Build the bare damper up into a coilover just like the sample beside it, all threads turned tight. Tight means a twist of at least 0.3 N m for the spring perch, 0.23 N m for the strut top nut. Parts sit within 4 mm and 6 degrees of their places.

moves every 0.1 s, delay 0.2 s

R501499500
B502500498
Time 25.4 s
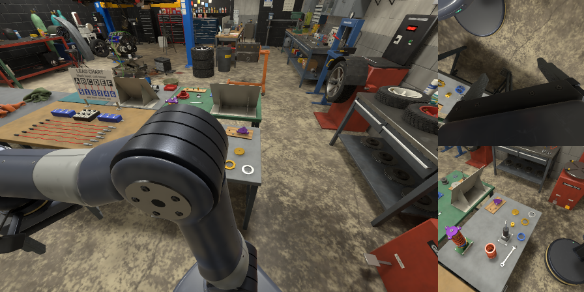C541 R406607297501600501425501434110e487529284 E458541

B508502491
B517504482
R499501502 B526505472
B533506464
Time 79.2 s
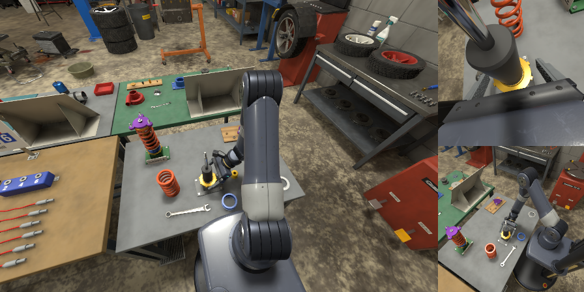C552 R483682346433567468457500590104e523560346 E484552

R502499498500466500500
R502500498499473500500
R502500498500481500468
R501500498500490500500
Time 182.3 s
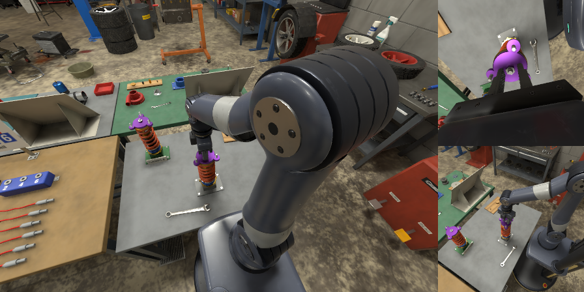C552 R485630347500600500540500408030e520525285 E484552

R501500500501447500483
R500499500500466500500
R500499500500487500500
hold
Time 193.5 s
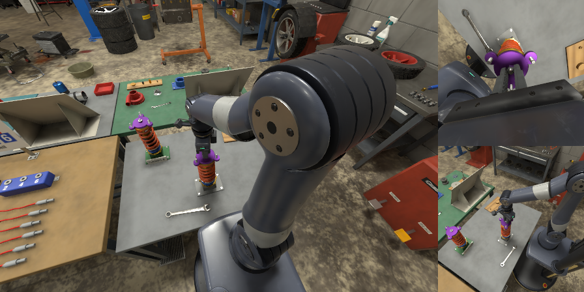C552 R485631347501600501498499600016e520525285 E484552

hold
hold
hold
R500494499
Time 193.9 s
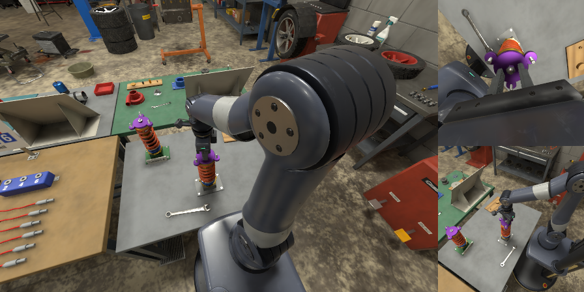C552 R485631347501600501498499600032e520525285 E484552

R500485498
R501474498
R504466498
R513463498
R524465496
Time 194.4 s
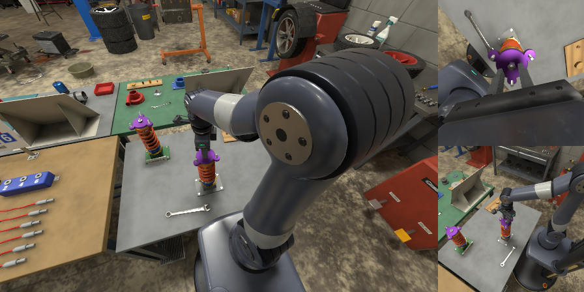C552 R485623346501600501498499600032e523524280 E484552

R533468495
R539471494
R539474494
R536477495
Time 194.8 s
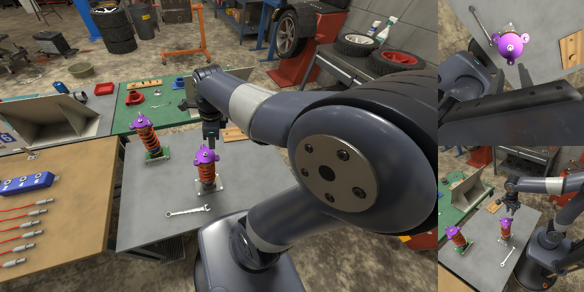C552 R496608345500600501498499600032e529524268 E484552

R529482496
R521487497
R511493499
hold
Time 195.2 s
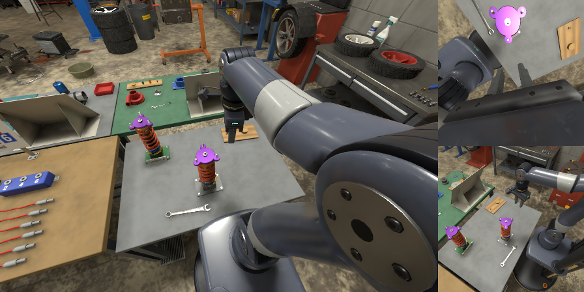C552 R510599342500600501498499600032e530525260 E484552

hold
hold
R501500500
hold
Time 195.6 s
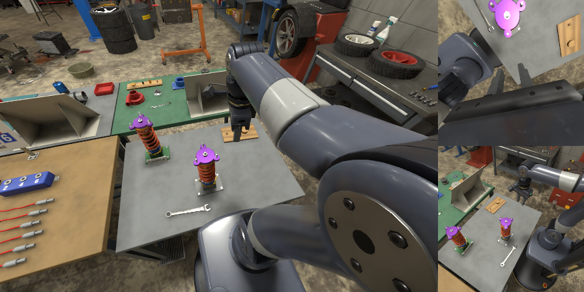C552 R512597342500600500498500600032e530525260 E484552

hold
hold
hold
hold
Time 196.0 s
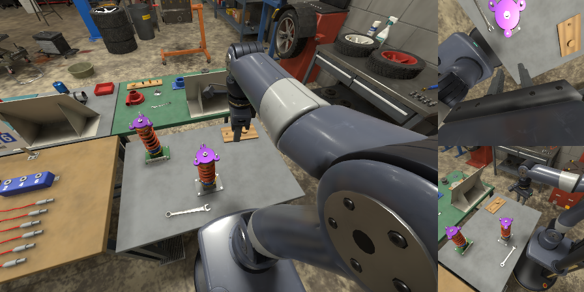C552 R512597342501600500498500600032e530525260 E484552

hold
hold
hold
hold
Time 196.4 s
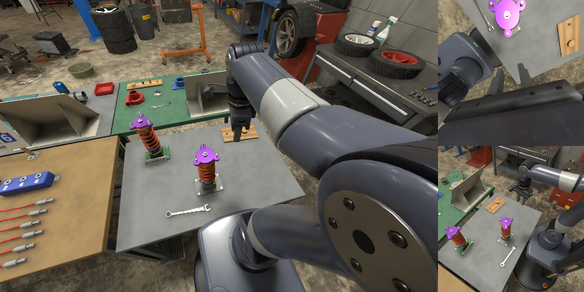C552 R512597342501600500498500600032e530525260 E484552

done
